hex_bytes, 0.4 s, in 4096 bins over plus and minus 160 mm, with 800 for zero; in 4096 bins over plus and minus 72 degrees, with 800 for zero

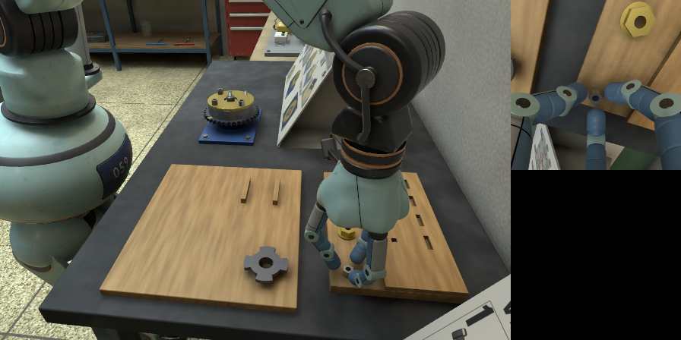R 108 349 300, -1 100 0, 96 1 -27, 19, tips 0 -18 147, 16 9 147, -15 9 147. Base. Camera 1246, -2 57 82, 100 3 0

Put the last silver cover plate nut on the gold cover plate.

7FC80783E800800808FFF8008648067B27E48028527CA807800800800
